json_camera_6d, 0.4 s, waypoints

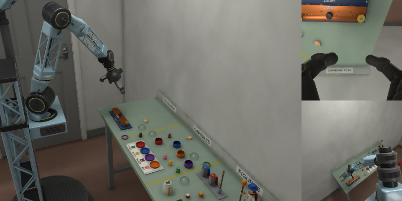R -213 -78 2103, 28 74 62, -41 -49 77, 59, tips 0 -42 166, 30 124 157, 0 40 168, -30 122 159. Base. Camera 1138, 2 -88 -47
{"arm": {"position": [-0.213, -0.078, 2.103], "rotation": [-0.868, 0.468, -0.167, -0.412, -0.488, 0.770], "gripper": 0.059, "thumb": [0.000, -0.042, 0.166], "index": [0.030, 0.124, 0.157], "middle": [0.000, 0.040, 0.168], "ring": [-0.030, 0.122, 0.159]}, "base": [0.000, 0.000, 0.000]}

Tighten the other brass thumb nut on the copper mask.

{"arm": {"position": [-0.212, -0.079, 2.103], "rotation": [-0.864, 0.475, -0.164, -0.413, -0.485, 0.771], "gripper": 0.090, "thumb": [0.000, -0.059, 0.176], "index": [0.030, 0.125, 0.157], "middle": [0.000, 0.058, 0.178], "ring": [-0.030, 0.125, 0.156]}, "base": [0.000, 0.000, 0.000]}
